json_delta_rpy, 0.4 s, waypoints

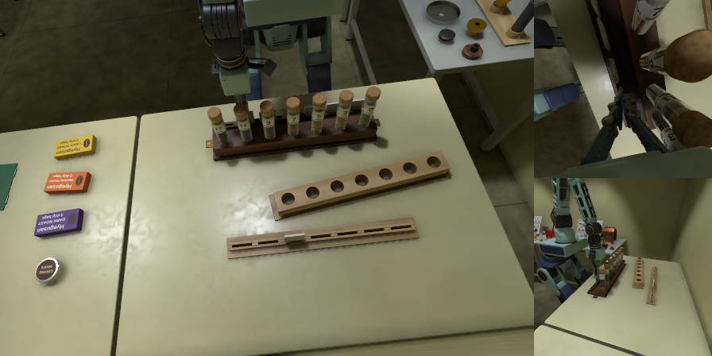R 339 -139 72, 0 0 -100, 100 0 0, 4. Base. Camera 868 -79 728, -44 -3 -90, 10 99 -8

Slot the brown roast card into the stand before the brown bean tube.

{"arm": {"position": {"x": 0.0, "y": -0.1, "z": -4.1}, "rotation": {"roll": 0.0, "pitch": 0.0, "yaw": -0.1}, "grip": 0.00}, "base": {"forward": 0.0, "left": 0.1, "turn_left": 0.0}}
